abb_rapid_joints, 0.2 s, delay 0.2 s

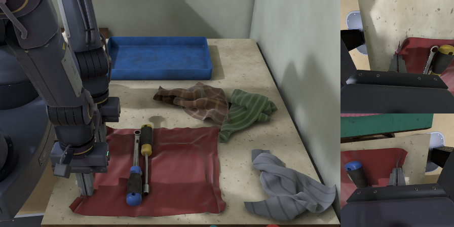R joints -1 36 8 141 -76 25 0, 275 -160 14, 0 0 -100, -99 12 0, 2. L joints -40 49 -5 124 -33 23 -28, 297 9 14, 0 0 -100, 99 -12 0, 2. Torso joints 490. Base. Camera 398 -712 611, 9 80 -59, 99 -11 0
T_ROB_R: MoveAbsJ [-1.3,35.7,7.6,141.0,-76.3,24.9,0.0], vmax, fine, tool0;
T_ROB_R: g_MoveTo 1.8;
T_ROB_L: MoveAbsJ [-40.4,49.0,-4.9,124.0,-32.8,22.9,-28.1], vmax, fine, tool0;
T_ROB_L: g_MoveTo 1.9;
Set_torso [489.6];
Set_base [0.0,0.0,0.0];

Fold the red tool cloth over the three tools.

T_ROB_R: MoveAbsJ [-0.4,30.7,10.9,141.2,-69.3,27.5,-6.2], vmax, fine, tool0;
T_ROB_R: g_MoveTo 2.9;
T_ROB_L: MoveAbsJ [-42.1,45.6,-5.3,124.6,-32.9,24.3,-27.4], vmax, fine, tool0;
T_ROB_L: g_MoveTo 3.1;
